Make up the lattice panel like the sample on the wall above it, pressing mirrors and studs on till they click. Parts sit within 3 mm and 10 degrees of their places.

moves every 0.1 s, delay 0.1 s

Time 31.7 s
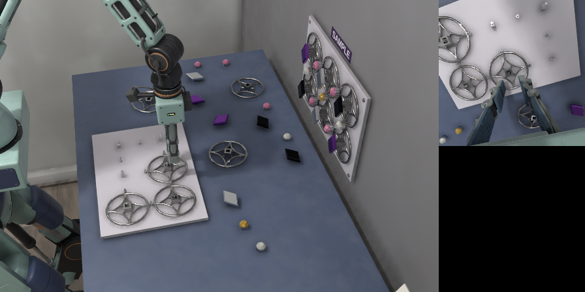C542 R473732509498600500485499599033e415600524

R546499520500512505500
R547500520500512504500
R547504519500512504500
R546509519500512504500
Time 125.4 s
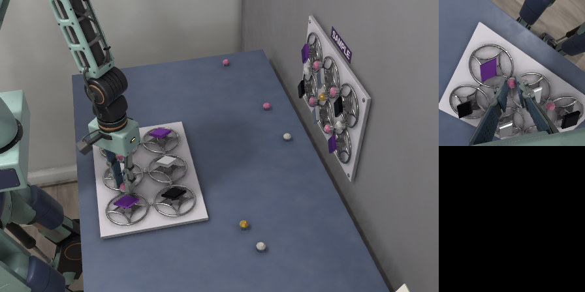C542 R441740486501600500412501547020e409589499

hold
hold
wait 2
R500506500
R500511500
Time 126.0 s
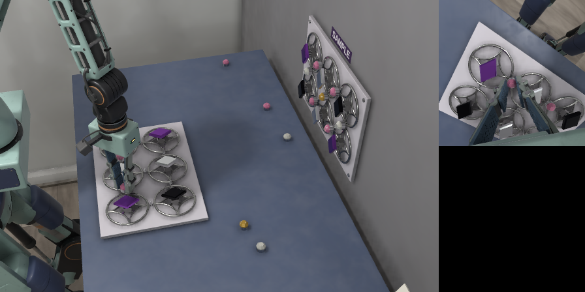C542 R441741486501600500412501547020e410589499

R500509500
hold
hold
R500503500
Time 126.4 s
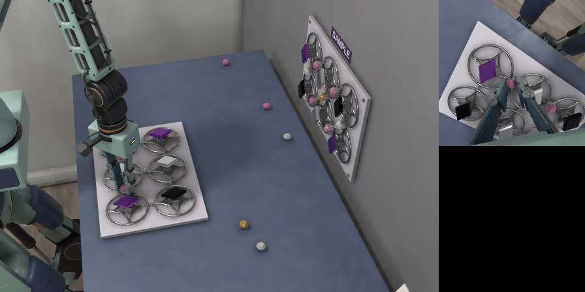C542 R440741486501600500412501547020e411589499

R500500500
R500499500
hold
hold
R500499500500500500510
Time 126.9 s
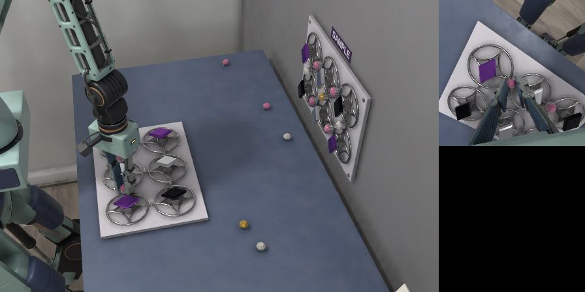C542 R440741486501600500412501547020e410589499

hold
R500499500
hold
R500492500
